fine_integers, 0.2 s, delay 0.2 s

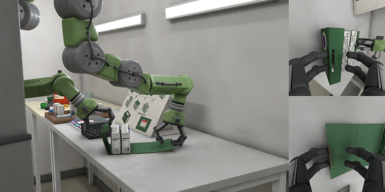R 503 -174 12, -20 16 -97, -75 61 26, 41, tips 18 -28 131, 18 29 131, -18 26 130, -18 -28 131. L 312 -18 88, 52 -42 -74, 58 -47 67, 41, tips 18 29 131, 18 -28 131, -18 -28 130, -18 28 130. Base. Camera -484 -1061 387, 69 71 -13, 72 -70 -2
50313,-17423,1154,12922,-27150,-3590,4058,1837,-2757,13079,1842,2901,13125,-1842,2568,12983,-1842,-2774,13051,31166,-1762,8790,22093,10572,4022,4104,1845,2868,13107,1842,-2835,13081,-1842,-2807,12990,-1842,2837,13013,0,0,0

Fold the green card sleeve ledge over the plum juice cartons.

49841,-17076,2681,12920,-27111,-3757,3247,1815,-2378,12925,1842,2574,12924,-1842,2201,12939,-1842,-2152,12939,30800,-1525,8750,22084,10562,4026,4098,1845,2821,13054,1842,-2836,13083,-1842,-2803,13084,-1842,2862,13022,-7,-9,-2
